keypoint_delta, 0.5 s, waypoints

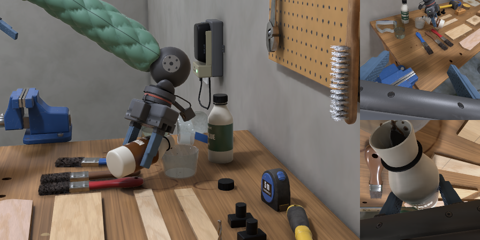R -102 388 1161, -37 86 -35, 69 0 -72, 58. L -488 175 1530, 76 46 -46, -56 10 -82, 110. Camera 454, -1 26 97, 100 2 0

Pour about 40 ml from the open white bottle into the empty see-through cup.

R502499502498497494492497500 L500501500
